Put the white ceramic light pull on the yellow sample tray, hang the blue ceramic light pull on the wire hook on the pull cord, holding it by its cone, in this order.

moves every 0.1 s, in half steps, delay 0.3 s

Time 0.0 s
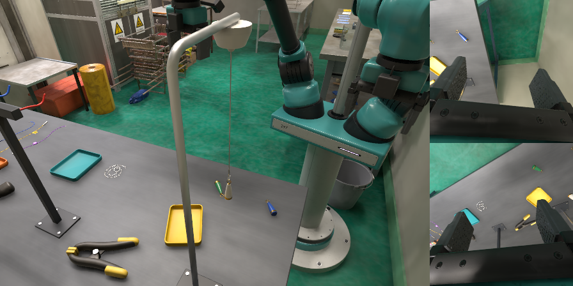C536 R481553430500600500576500435094 L579569366501600500576500435094

hold
R508512488496508493500
R521532469490520479495
R529546457487532469500
R532548452482540463495
R532544452481544459500
R529540454480546457496
R526538457480546457500
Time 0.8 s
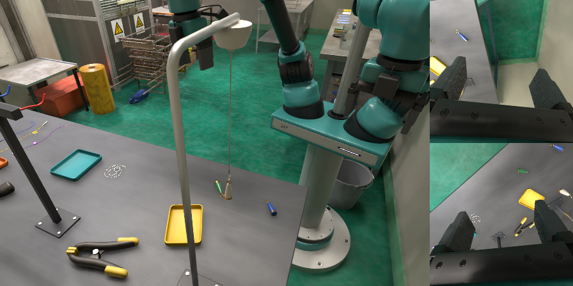C536 R486560423516598491562483423085 L579569366501600500576500435094

R526536457480544457496
R522534458480544457500
R520532459480546457496
R519530460480546457500
R519528460480546457496
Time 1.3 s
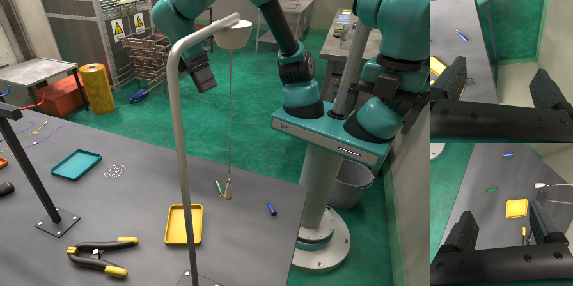C536 R495571410543581461512452413076 L579569366501600500576500435094

R519530460480546457500
R517528462479544460496
R515530461478546458500
R513530460480544457496
R512532461481544459500
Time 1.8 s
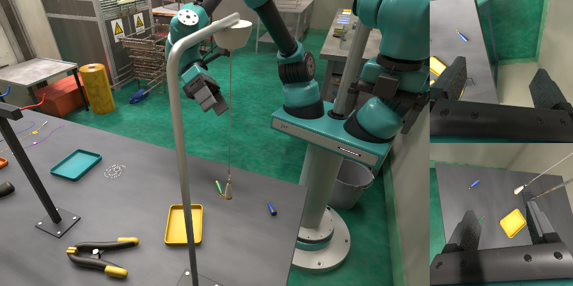C536 R500580399547552429455444430064 L579569366501600501576500435094

R513530463481542459500
R512530461481542461500
R509532461482542463500
R511534460482540463500
R511538454481540461500
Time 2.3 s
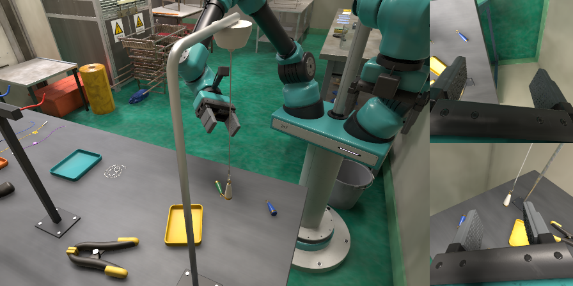C536 R504588388527522406414461466060 L579569366501600501576500435094

R509540448482540463500
R503538445485534470500
R502532446490524479500
R502522462494512490500
R500506487497504497500
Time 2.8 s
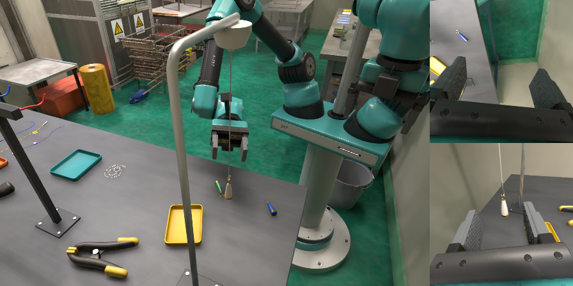C536 R507597375495503400400492505060 L579569366501600500576500435094

hold
hold
R500516484494502502479
R498532470488506502472
R495538460488508502500
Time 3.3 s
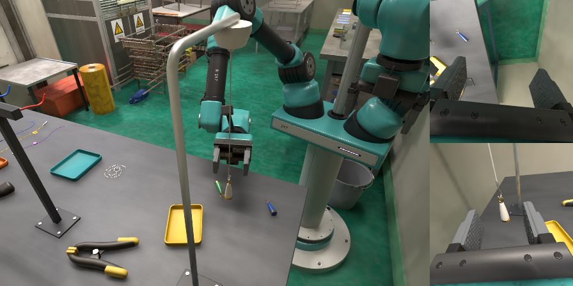C536 R507601369487501401401500513060 L579569366501600500576500435094

R494532458488508502500
R493524461488506502500
R494512471491504502500
R496504483
hold
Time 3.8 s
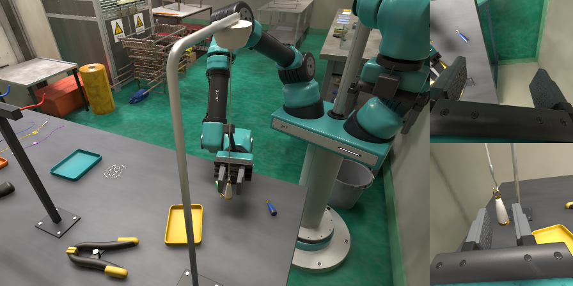C536 R506608360481491402402500519032 L579569366501600500576500435094

hold
R500500500500500500468
hold
hold
hold
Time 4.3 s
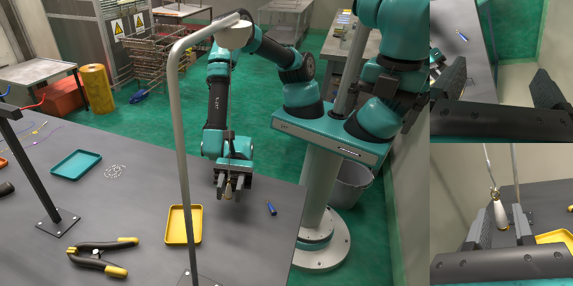C536 R505609357480488403402500520032 L579569366501600500576500435094

hold
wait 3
R502502506513500494500
R505504509527500485500
R506502510533500483500
R505500512534500484500
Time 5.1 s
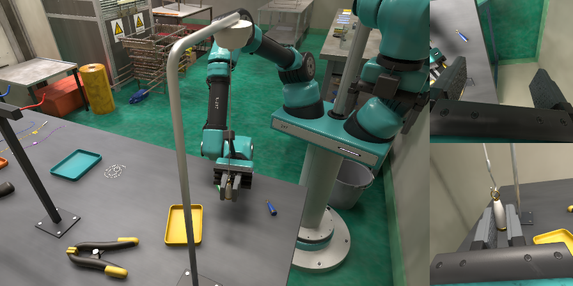C536 R505609357480488403402500520016 L579569366501600500576500435094

R506500513534500484500
R509494514531500484500
R511474519521500490500
R512458527507500496500
R513466528
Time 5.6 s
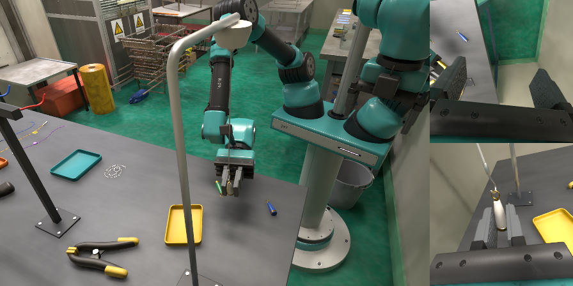C536 R507610360481519404403507521016 L579569366501600501576500435094

R513482525
R509492516
hold
hold
hold
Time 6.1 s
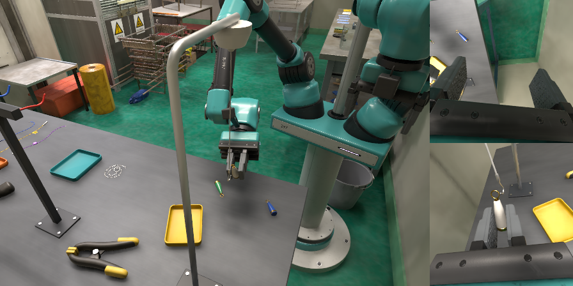C536 R510602367481528406403510522016 L579569366501600501576500435094

hold
R493508511502488509500
R485514523507478518500
R480516517508470522500
R483516501511466525500
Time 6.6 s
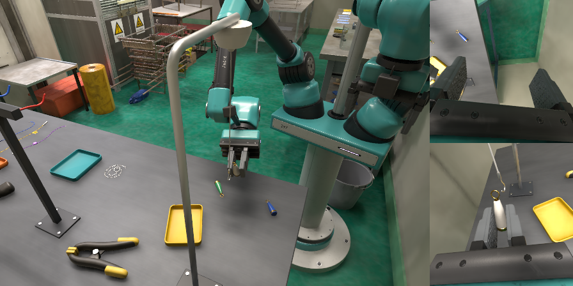C536 R510602367483528406403509521016 L579569366501600501576500435094

R483516496510466528500
R485514497510466528500
R485514497510464528500
R486514496512462529500
R486516496514460532500
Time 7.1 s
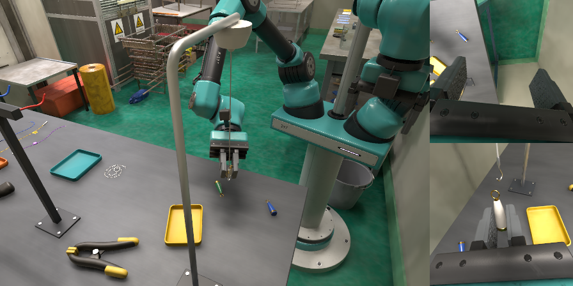C536 R506606370501533405401488494016 L579569366501600500576500435094

R485516497514458535500
R485516497513454537500
R485518497514452538500
R483518496515452540500
R483518496514452538500
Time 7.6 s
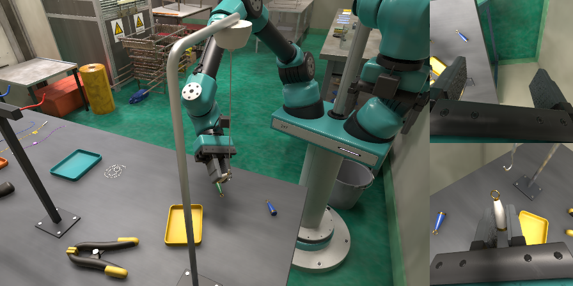C536 R502610369524546415417463457016 L579569366501600500576500435094

R482518497514450538500
R480518498515450540500
R480518498514450541500
R479520497512450539500
R479520497514450538500
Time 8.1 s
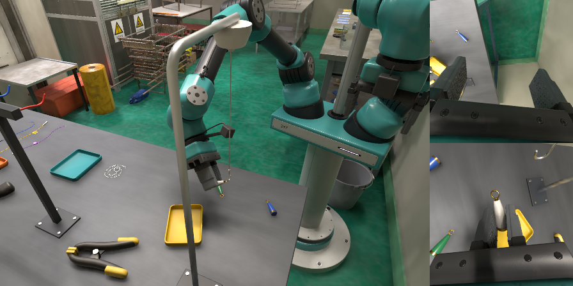C536 R497615368538567437463449422016 L579569366501600500576500435094

R479520497515450540500
R476520497515450540500
R473522496515450540500
R472526495515450540500
R474528494514450538500
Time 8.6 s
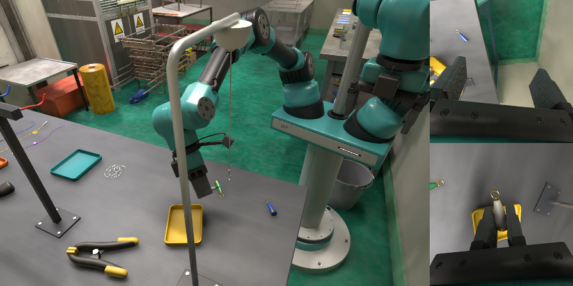C536 R490620367531589467528459413016 L579569366501600500576500435094

R476532494511458532500
R482534491508468525500
R490524495503482513500
hold
hold
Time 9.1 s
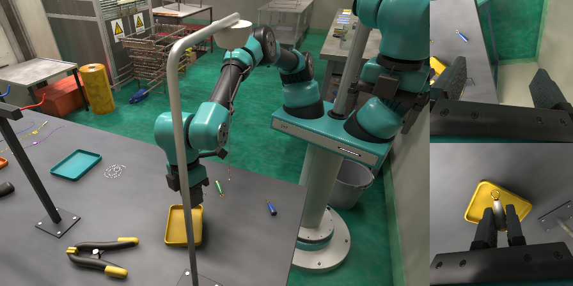C536 R483627366510599487570484430016 L579569366501600500576500435094

hold
R490514488
R481528477
R481540477
R486540480
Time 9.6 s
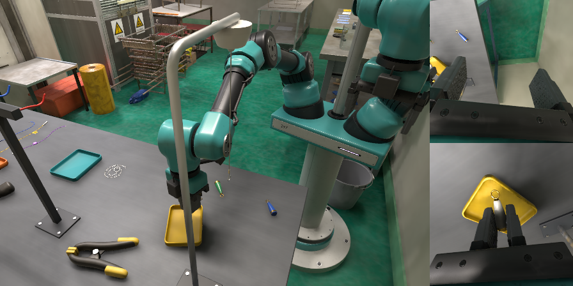C536 R482630365505599489576489436016 L579569366501600500576500435094

R491538486
R496528493500500500513
R499512498
hold
hold
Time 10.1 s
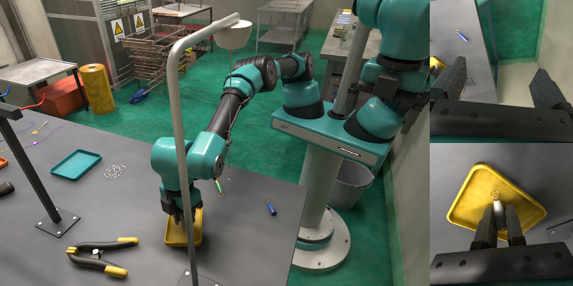C536 R478639360505599489576489436016 L579569366501600500576500435094

hold
hold
R498480501
R501460507500500500503
R514456522501494502500
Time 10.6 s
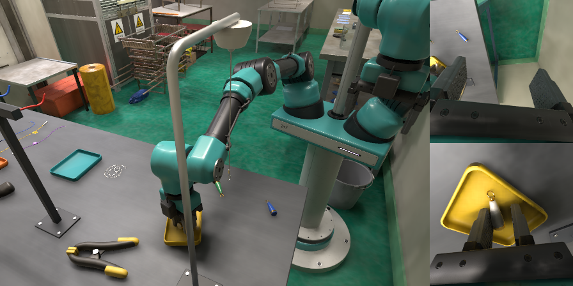C536 R478640359505599489576489436029 L579569366501600500576500435094

R528464539501488502500
R536468548501486502506
R546478561503480503500
R557488570504472505500
R567494577504464505506
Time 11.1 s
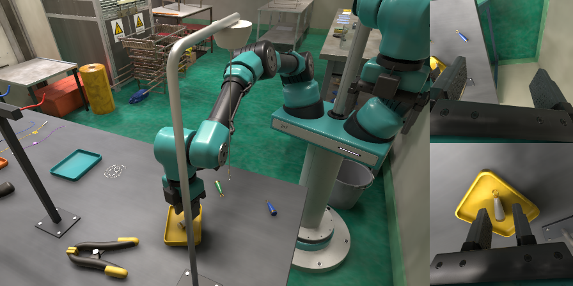C536 R481632364505599489578490439032 L579569366501600501576500435094

R581502578505456506500
R598504564507450505505
R613504535507448505500
R617506499505450503500
R614506464505452503500
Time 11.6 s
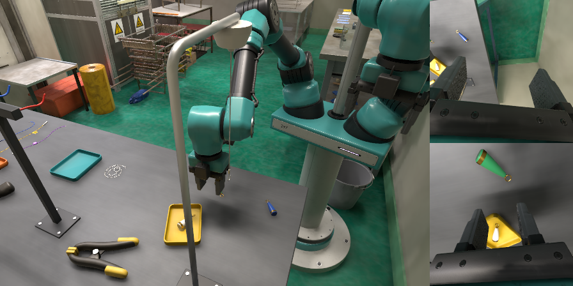C536 R497629384502600493593495464044 L579569366501600501576500435094

R604508444505458503500
R582504442504468502500
R557504452503480500500
R526502475502492499500
hold
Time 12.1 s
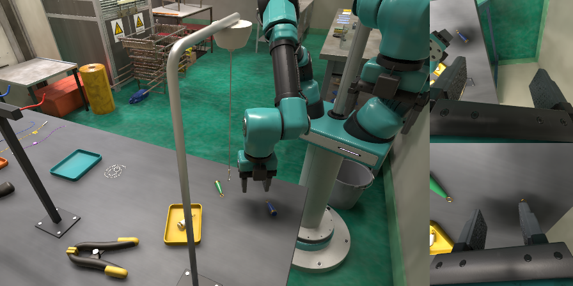C536 R527631382500600499600500509049 L579569366501600501576500435094

hold
R502514490500500500488
R506530482500498500484
R506540482
R505540488
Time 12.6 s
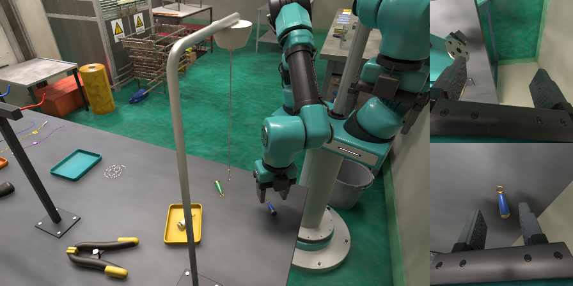C536 R535631375500600500598500518049 L579569366501600500576500435094

R504534492498498501500
R502524496
R500512500
R500504500
hold
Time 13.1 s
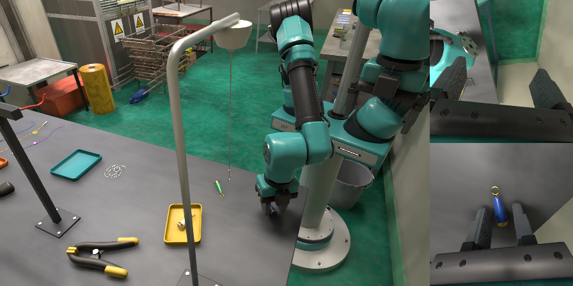C536 R536641372500600500598500520033 L579569366501600500576500435094

R500500500500500500466
hold
hold
hold
hold
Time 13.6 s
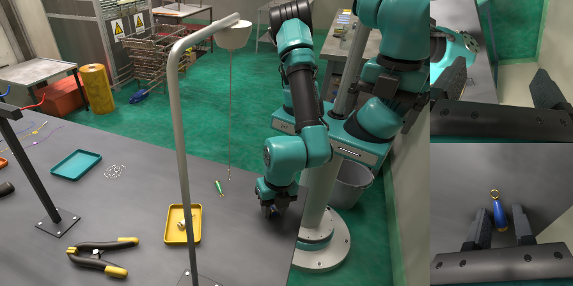C536 R536642371499600500598501520028 L579569366501600500576500435094

hold
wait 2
R497474500499506493500
R496452501498514486500
R496450501498526473500
R497462503499540462500
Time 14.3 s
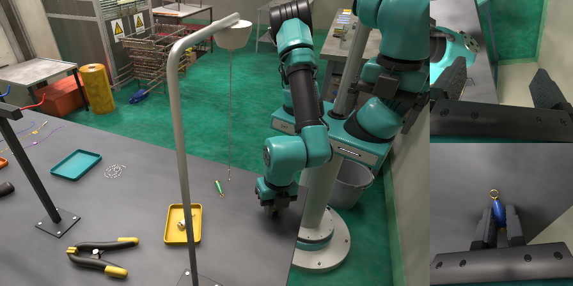C536 R536640372502600500598499518016 L579569366501600501576500435094

R494466502498548454500
R496470501497550453500
R493472501497552453500
R492472499498552454500
R490474501498552457500
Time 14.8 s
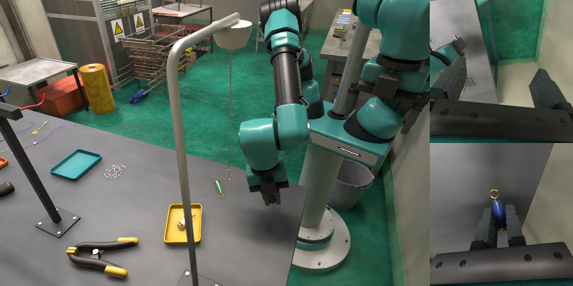C536 R535630372530595493594469487016 L579569366501600501576500435094

R489474499498552457500
R489476499498554457500
R487476498498554457500
R486478499498554457500
R484478500498554457500
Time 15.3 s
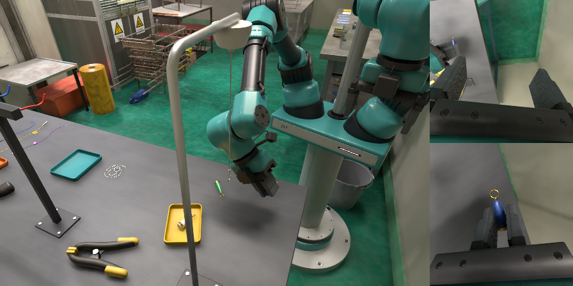C536 R533623372557576469558436449016 L579569366501600501576500435094

R483478501499554459500
R482480500501554457500
R480478498502554459500
R479480500502554459500
R479480502501554460500
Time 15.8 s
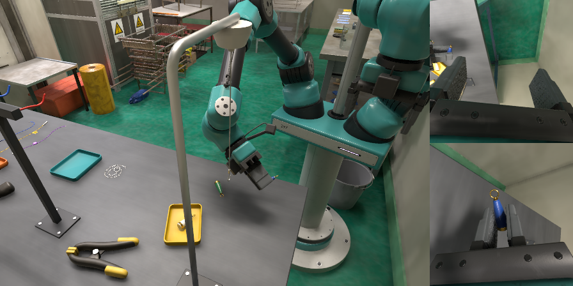C536 R529616371557550435492425435016 L579569366501600501576500435094

R479480502501554460500
R477480501502554459500
R474480501502552456500
R476480499501552457500
R474480501502552459500
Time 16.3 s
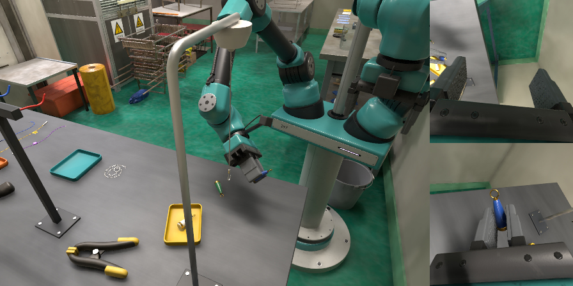C536 R524611371536535414440438450016 L579569366501600501576500435094

R473480499502552456500
R472478498502552456500
R471478493501550457500
R470480489499548459500
R473486478500538469500
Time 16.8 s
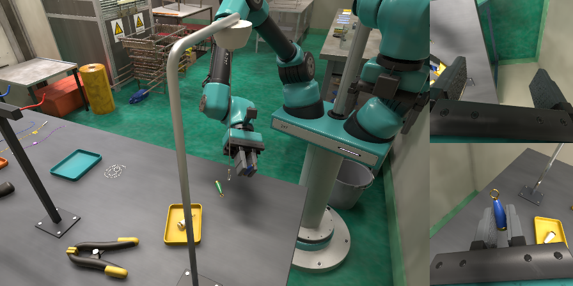C536 R516605371500530405403476493016 L579569366501600501576500435094

R481492471500526479500
R490496479501512489500
hold
hold
hold
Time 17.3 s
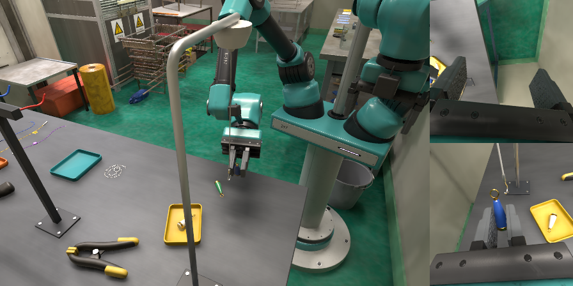C536 R510602366480534408402502522016 L579569366501600500576500435094

R492510496
R485520492
R487520490
R494514492
R496512493
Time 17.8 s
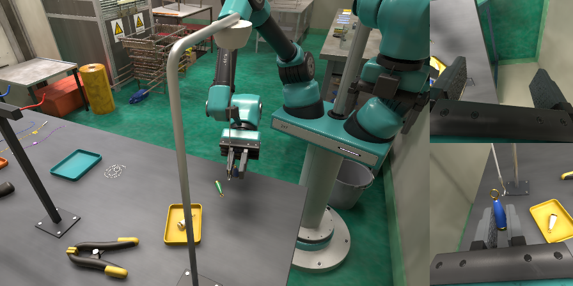C536 R509603365480534408403502522016 L579569366501600500576500435094

R496512493
R496510493
R498508494498500501500
R498508491490500503500
R495508488480500504500
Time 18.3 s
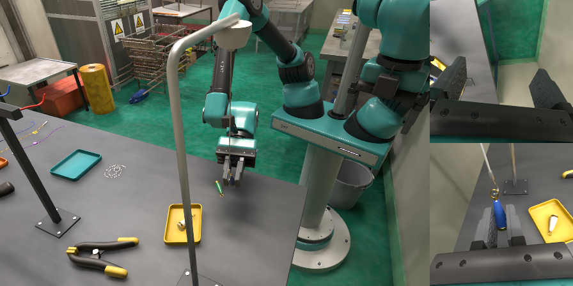C536 R507607363480534408403502522016 L579569366501600500576500435094

R494506487471500506500
R496504485467500507500
R496508485462502508500
R495510488464502510500
R498506494477500507500
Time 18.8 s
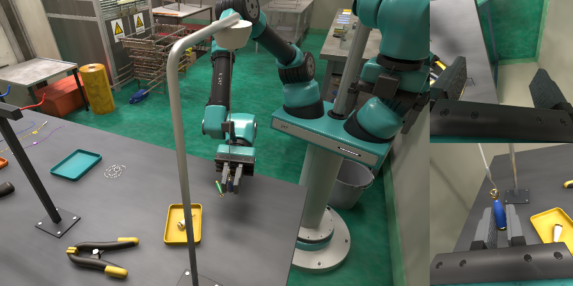C536 R506609360479518404402502522016 L579569366501600500576500435094

hold
hold
R500502500500500500500
R500502500500500500523
hold
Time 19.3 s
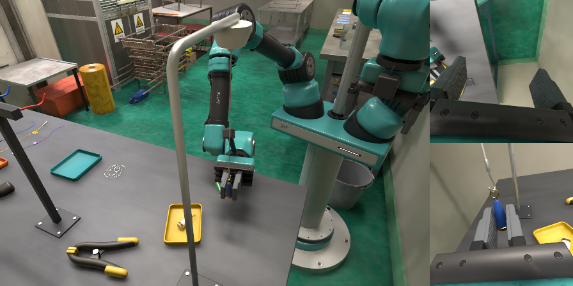C536 R506610358478496402402502522016 L579569366501600500576500435094

hold
hold
R501500504500500500512
R505498519
R510494536500500500512
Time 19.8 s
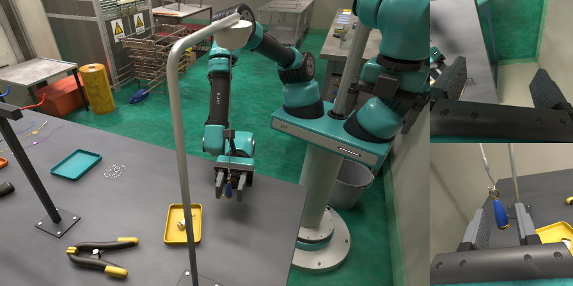C536 R506610358478496402402502522039 L579569366501600500576500435094

R511484551
R512476555
R512474548
R509476539
R505486522
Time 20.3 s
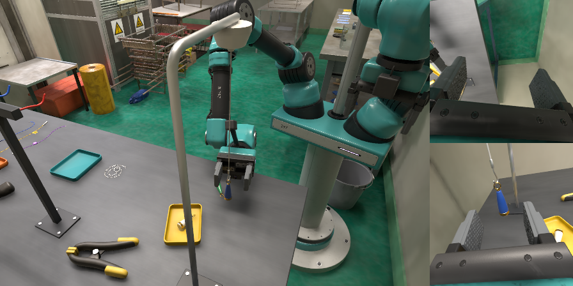C536 R507608367478496403402502522060 L579569366501600501576500435094

hold
hold
hold
hold
hold
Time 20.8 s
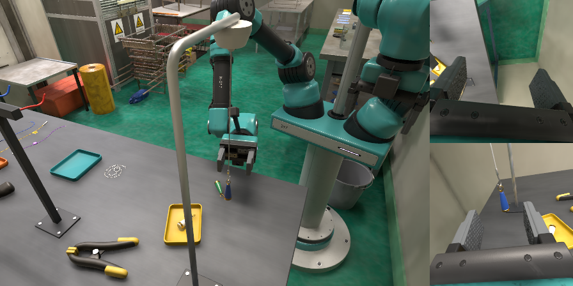C536 R509604373478496402402502522060 L579569366501600501576500435094

hold
hold
hold
hold
hold
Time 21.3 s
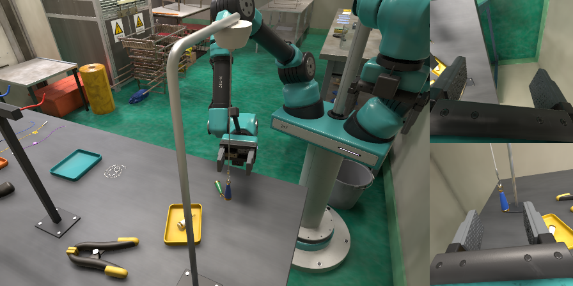C536 R509604373478496402402502522060 L579569366501600500576500435094

hold
hold
hold
hold
hold
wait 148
done
